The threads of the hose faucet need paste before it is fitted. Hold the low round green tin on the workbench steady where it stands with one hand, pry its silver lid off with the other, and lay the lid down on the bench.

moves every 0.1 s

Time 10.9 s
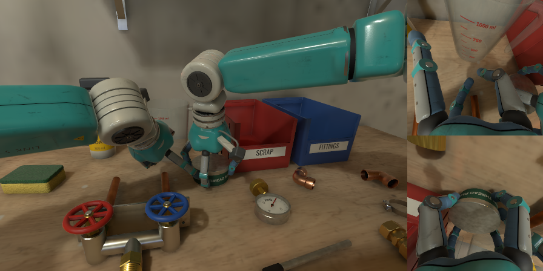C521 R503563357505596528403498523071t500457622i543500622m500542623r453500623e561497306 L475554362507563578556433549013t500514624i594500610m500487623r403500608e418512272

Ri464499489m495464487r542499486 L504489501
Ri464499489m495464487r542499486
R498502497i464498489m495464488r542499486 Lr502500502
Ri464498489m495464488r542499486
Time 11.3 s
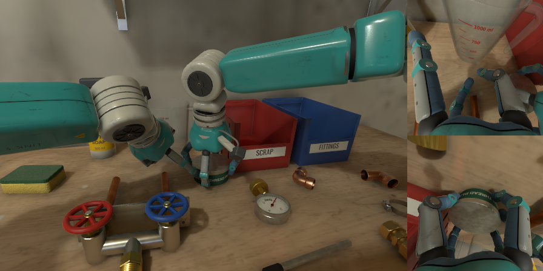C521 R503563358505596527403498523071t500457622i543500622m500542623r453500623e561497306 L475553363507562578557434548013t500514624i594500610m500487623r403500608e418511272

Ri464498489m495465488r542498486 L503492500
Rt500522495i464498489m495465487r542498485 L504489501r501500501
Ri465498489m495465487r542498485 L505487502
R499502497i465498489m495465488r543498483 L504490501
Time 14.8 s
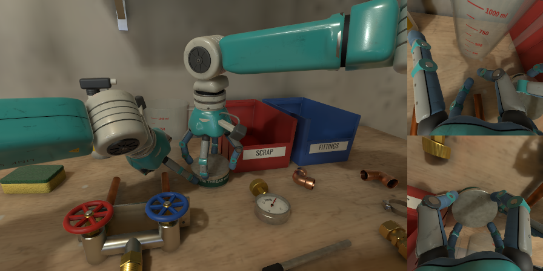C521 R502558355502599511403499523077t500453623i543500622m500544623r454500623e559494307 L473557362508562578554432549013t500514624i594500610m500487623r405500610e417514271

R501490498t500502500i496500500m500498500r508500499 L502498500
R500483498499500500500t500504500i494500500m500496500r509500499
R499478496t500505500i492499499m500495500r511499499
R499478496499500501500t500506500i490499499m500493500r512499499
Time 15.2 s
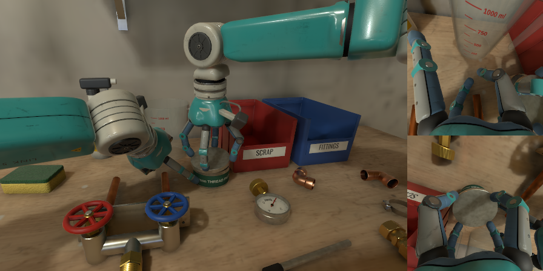C521 R502552354502600509403499523074t500454623i543500623m500541623r455500623e560492307 L474557362508562578554432549013t500514624i594500610m500487623r405500610e418514271

R500485498i490499499r512499499
R500493499499500500500i490499499m499492499r512499499
R500498499i490499499m499492499r512499499
Ri490498499m499492499r512498499
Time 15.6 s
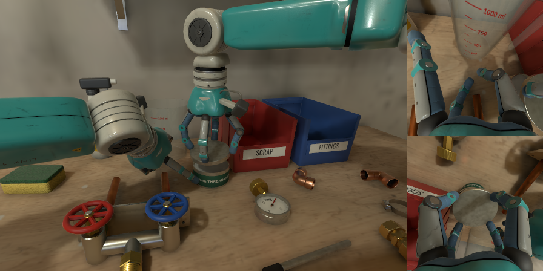C521 R502549354501600508403499523074t500454623i542500623m500541623r456500623e560490308 L474557362508562578554432549013t500514624i594500610m500487623r405500610e418514271

R501498498i490498499m499492499r511498499 L499497498499500500500
R503497490500501501500t500511498i485500497m500486497r514500497 L494489493498500500500
R504496480499502502500t500511498i487500497m500486497r512500497 L487479488497501500500
R504497477498502502500t500503500i505500501m500504501r496500501 L487476485496501501500
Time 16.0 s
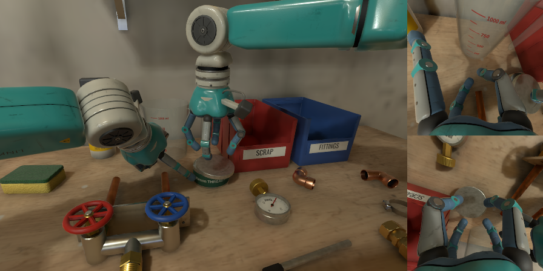C521 R503548350500600508403498525048t500466622i526500621m500527621r472500621e565491308 L471553359508564576555433551013t500514624i594500610m500487623r405500610e413512270

R503498486 L493485490
hold
Ri505500501
Rt500498500i503500500m500503500r497500500
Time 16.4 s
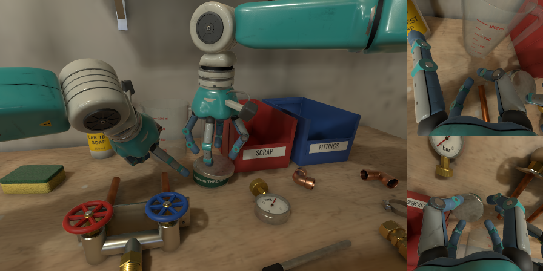C521 R504548347499600506403498526057t500464623i535500623m500535623r465500623e567491308 L469550357508566574555435552013t500514624i594500610m500487623r405500610e410510270

R500498501501498501500t500490500i510500500m500510500r490500500 L501502499501500500500
R501498505502495501500t500482500i518500500m500518500r482500500 L502508500
R502500509502492501500 L503513503502500500500
R502501512502491502500r489500500 L505513507503499500500
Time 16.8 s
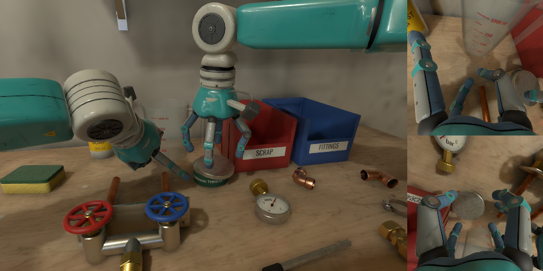C521 R504548349497600508402496519087t500449623i550500623m500550623r450500623e568491308 L470553358508565576555434551013t500514624i594500610m500487623r405500610e411512270

R503504512503490503500 L506511507
R504506512504489503500 L507506506502500499500
R504506508503490502500 L506503504
R502505503502493501500 L505501503501500500500
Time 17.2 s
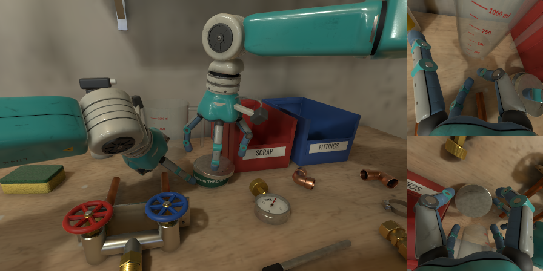C521 R505551354492599511400492504094t500446623i554500623m500554623r446500623e569493308 L472557361508563577554432549013t500514624i594500610m500487623r405500610e416514270

R501503501502496501500
L502498500
R500499499
L500498499
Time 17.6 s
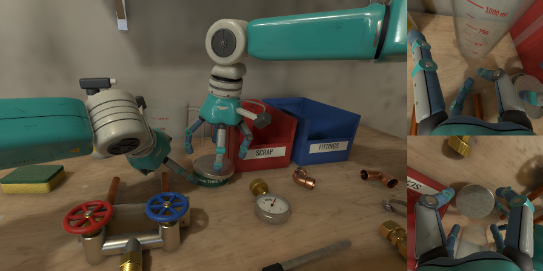C521 R505552355491599513400491500094t500446623i554500623m500554623r446500623e570494307 L473557362508563578554432549013t500514624i594500610m500487623r405500610e417514270

hold
hold
R500507500499500500500
R500514502
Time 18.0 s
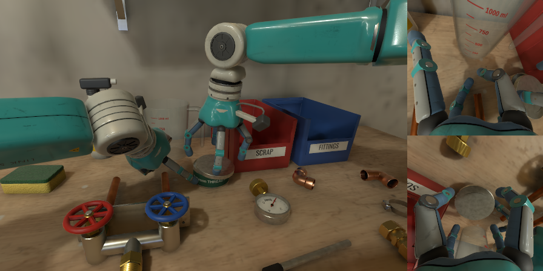C521 R505554355491599512400491500094t500446623i554500623m500554623r446500623e569494307 L473557362508563578554432549013t500514624i594500610m500487623r405500610e417514271

R500516502499500501500
R500514502499500501500
R500509501
R500504500
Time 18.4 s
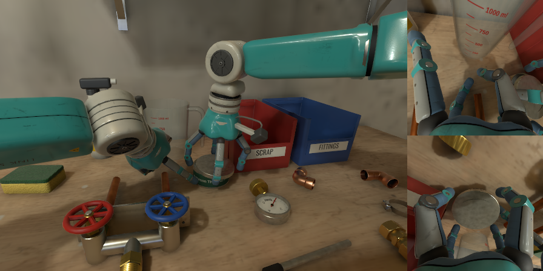C521 R505560356490599511401490500094t500446623i554500623m500554623r446500623e567498306 L473557362508563578554432549013t500514624i594500610m500487623r405500610e417514270

hold
hold
Rt500507500i496500500m500495500r505500500
Rt500515500i488500500m500487500r512500500
Rt500513500i488500500r512500500
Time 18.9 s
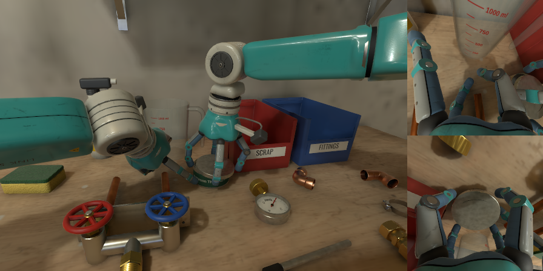C521 R505560356490599511401490500084t500452623i550500623m500549623r450500623e567498306 L473557362508563578554432549013t500514624i594500610m500487623r405500610e417514270

Ri488500500m500488500r512500500
Rt500496500i497500500m500495500r503500500
Rt500501500i491500500m500490500r508500500
Rt500505500i485500499m500485499r514500499
Rt500507499
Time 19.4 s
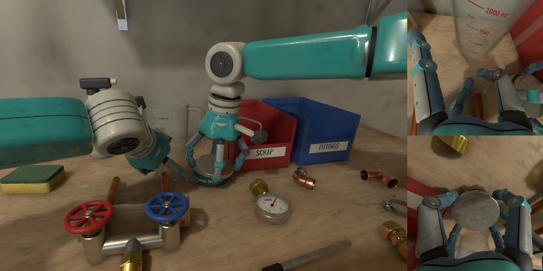C521 R505560356490599511401490500080t500453623i548500623m500547623r453500623e567498306 L473557362508563578554432549013t500514624i594500610m500487623r405500610e417514270

hold
R500497499 L501499500
R500493498 L502499500
R500487497499500499500t500506500 L502498500
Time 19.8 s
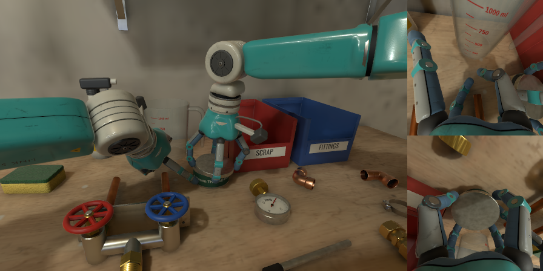C521 R505559356490599511401490500079t500454623i547500623m500547623r453500623e568497306 L473557362508563578554432549013t500514624i594500610m500487623r405500610e418514271

R501482496i486499498r514499498
R500479496499500499500
R500478496
R500485496
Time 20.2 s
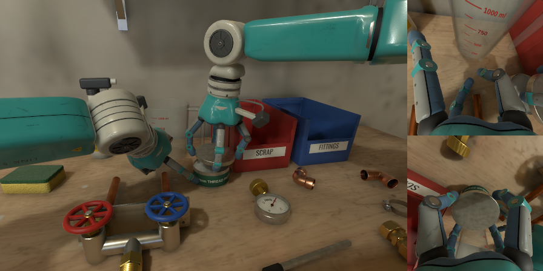C521 R505551354491599509400491501079t500454623i547500623m500547623r453500623e568494307 L474557362508563578554432549013t500514624i594500610m500487623r405500610e418514271

hold
hold
Ri486499499r514499499
R500498497i486499499r514499499 L499497498
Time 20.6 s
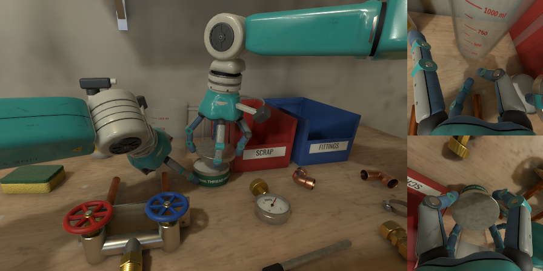C521 R505550354491599509400491501079t500454623i547500623m500547623r453500623e569493308 L474557362508563578554432549013t500514624i594500610m500487623r405500610e418514271

R501497489499503499500i486498499r514498499 L494489493499500500500
R502495479498507499500i486498499r514498499 L488479487497500500500
R502495469498511499500i486498499r514498499e516499499 L483469479495501500500
R503497463497513499500i486498499r514498499 L482464471493501500500
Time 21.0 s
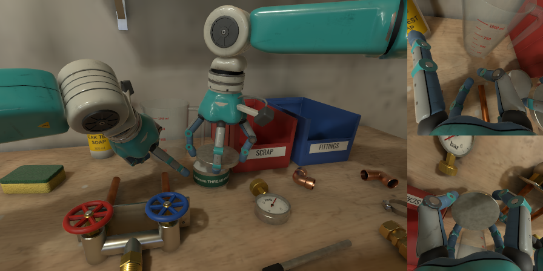C521 R506549344494600507401493513079t500454623i547500623m500547623r453500623e573493307 L468548355509567574555435552013t500514624i594500610m500487623r405500610e410511270

R504501460497514499500i486498499r514498499 L484463466493501500500
R504506461497514499500i486498498r514498498 L486465463493501500500
R503513464496514499500i486498498r514498498 L488467461492501500500
R502519468496514498500i486498498r514498498 L490468459492501500500t500504499m500496500
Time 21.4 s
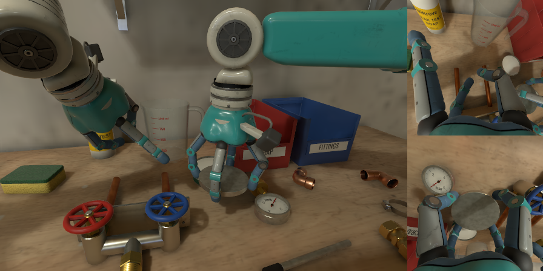C521 R507553328497600503406496533079t500454623i547500623m500547623r453500623e578497306 L462534339510574566555441558013t500514624i594500610m500487623r405500610e397504267

R502524476497512498500i486498499r514498499 L491471457493501500500t500512499m500487500
R501525484498511499500i486497499r514497499 L491473455493501501500t500520500m500479501
R500522491498509499500i486497499r514497499 L492474454492501500500t500525500m500474500
R500518495499506499500i486497499r514497499 L493477454492501500500t500522500m500476500
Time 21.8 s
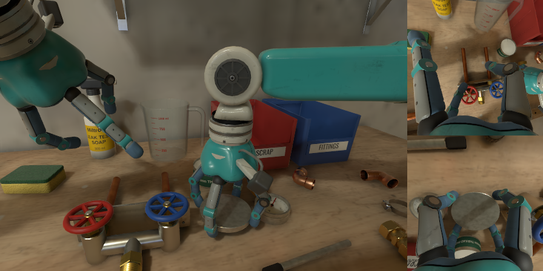C521 R508564322499600500412499547079t500454623i547500623m500547623r453500623e578504304 L459523320511581558556447563057t500536623i594500610m500466623r405500610e388498264

R500513498500505499500i486497499r514497499 L492480453492500500500
R500508499i486497499r514497499 L492484454493500500500
R500503499500501500500i486497499r514497499 L494491471
Ri486497499r514497499 L498496490498500500500
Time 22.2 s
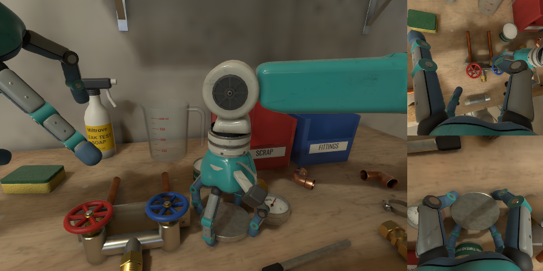C521 R508567322500600500414500550079t500454623i547500623m500546623r453500623e577506303 L456518305511585552557452567079t500546623i595500610m500454623r405500610e383495262

Ri486497499r514497498
R501500500500500500500i487497499r514497498
Ri486497499m500487498r514497498
Ri486497499r514497499 L500499499
Rt500503500i493498500m500493500r507498500
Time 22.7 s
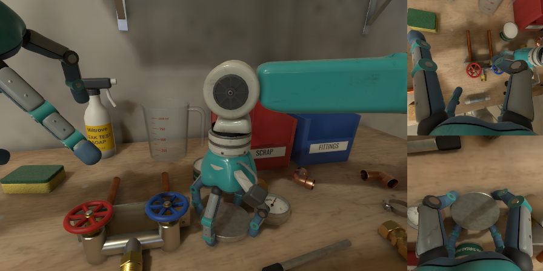C521 R508567322500600500414500551079t500454623i547500623m500546623r453500623e577506303 L456518305511585551557452567079t500546623i595500610m500454623r405500610e383495262

Rt500501500i499500500m500500501r500500501
Rt500498500i502500500m500502500r499500500
Rt500497500i503500500m500502500r497500500
Rt500496500i504500500m500503500r496500500
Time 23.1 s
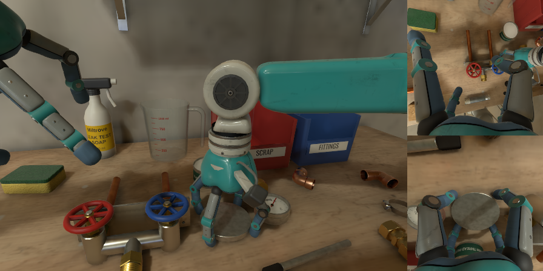C521 R508567322500600500414500551084t500451623i549500623m500549623r451500623e577506303 L456518305511585551557452567079t500546623i595500610m500454623r405500610e383495262

Rt500493500i507500500m500507500r493500500
Ri508500500m500508500r492500500
Ri508500500r493500499
Ri506500500m500503499r495500499
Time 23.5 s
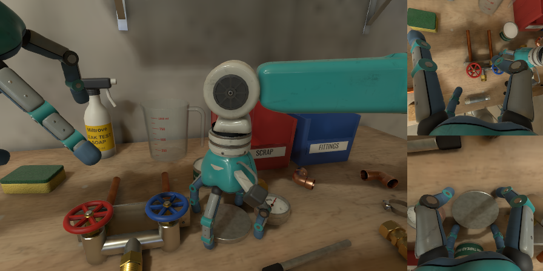C521 R508567322500600500414500551097t500446623i554500623m500556624r444500623e577506303 L456518305511585551557452567079t500546623i595500610m500454623r405500610e383495262

Ri506500500m500499500r499500500
R500493500502500501500r502500500 L499498493
R501482501505500503500 L496497484498501500500
R505468499508500505500i498500500 L496497482
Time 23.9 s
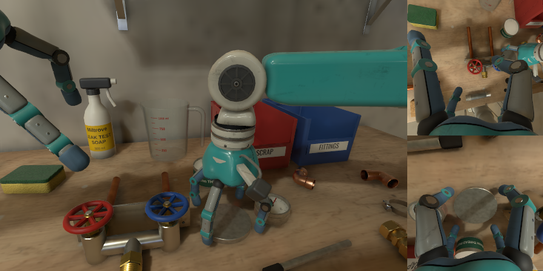C521 R508562322497600504414495551096t500445623i559500623m500555623r444500623e579505303 L455518301512586549557453567079t500546623i595500610m500454623r405500610e382494261

R511460493510500506500i496500500 L498497489499500500500
R517458485511500507500e534481498
R520460479512500508500
R520462474512500508500 L500499500
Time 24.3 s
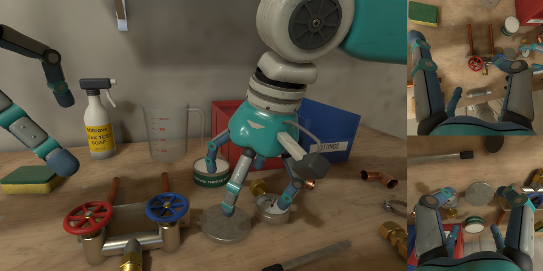C521 R515545316486597522416477548096t500445623i556500623m500555623r445500623e593498302 L455518299512586549557454568079t500546623i595500610m500454623r405500610e381494260

R519465470511500508500i499500500
R513469472510500507500
R505476477508500505500
R499484485505500503500
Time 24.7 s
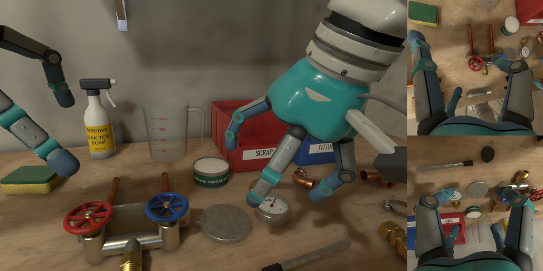C521 R519534306477591534418463544096t500445623i555500623m500555623r445500623e602494300 L455518300512586549557454568079t500546623i595500610m500454623r405500610e381494260

hold
R500498498
R501499499
hold
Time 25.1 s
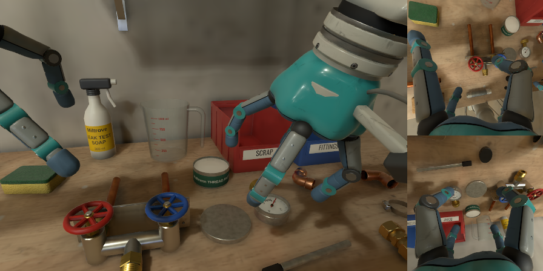C521 R519533305477591535419462544096t500445623i555500623m500555623r445500623e602493300 L455518300511586549557454568079t500546623i595500610m500454623r405500610e381494260

hold
hold
hold
hold
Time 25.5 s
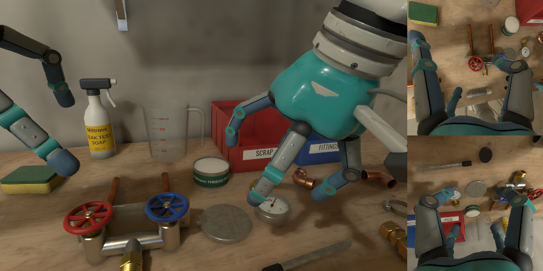C521 R519533305477591535419462544096t500445623i555500623m500555623r445500623e602493300 L455518300512586549557454568079t500546623i595500610m500454623r405500610e381494260

hold
hold
hold
hold
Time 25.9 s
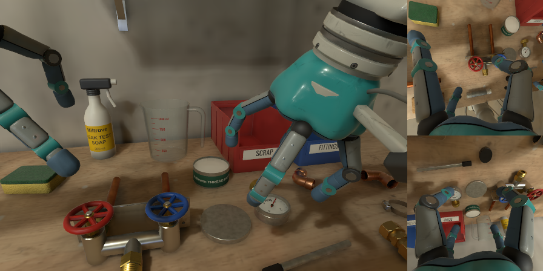C521 R519533305477591535419462544096t500445623i555500623m500555623r445500623e602493300 L455518300512586549557454568079t500546623i595500610m500454623r405500610e381494260

done
